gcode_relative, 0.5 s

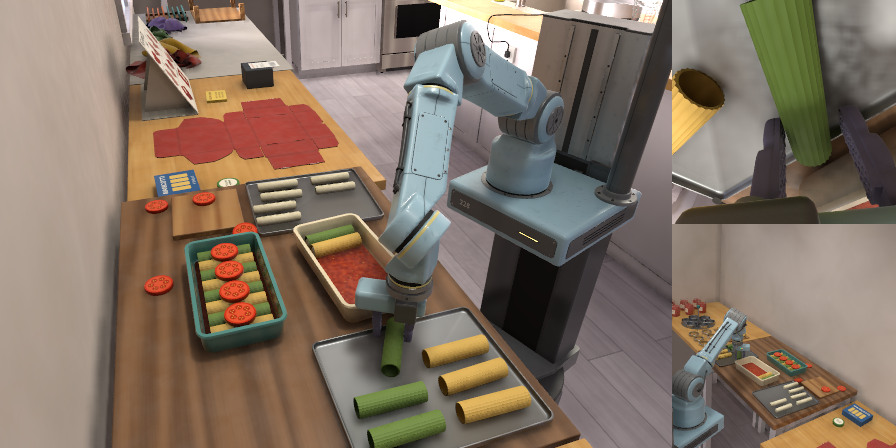R 642 217 25, 0 -1 -100, 65 -76 0, 37. Camera 1093 632 616, -51 -67 -54, -79 61 0

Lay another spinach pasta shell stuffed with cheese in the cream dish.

G91 G1 X0.1 Y0.0 Z-0.3 A0.0 B0.0 C0.0 S27.5
